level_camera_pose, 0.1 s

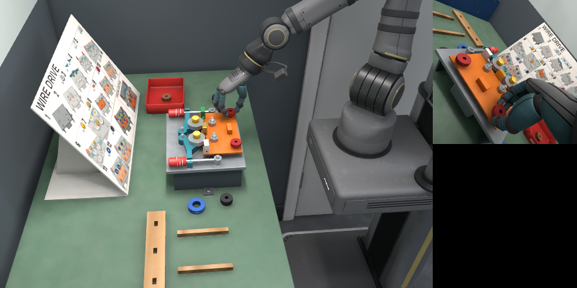R 36 653 882, 0 100 1, -95 0 -30, 18, tips 12 23 104, 20 53 105, 5 54 105. Base. Camera 1583, 0 66 76, 100 0 0
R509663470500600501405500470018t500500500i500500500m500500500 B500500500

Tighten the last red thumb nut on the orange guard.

R509664470500600500402500518003t504521493i499489496m500492497
